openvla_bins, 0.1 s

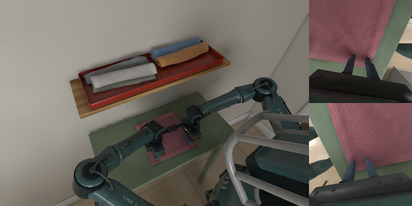R 170 187 922, 2 67 74, -42 -67 61, 30. L 2 246 873, 1 67 74, 41 68 -61, 30. Base. Camera 836, -1 -67 -75

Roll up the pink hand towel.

128 129 129 128 128 128 70 128 129 129 128 128 128 70 128 128 128
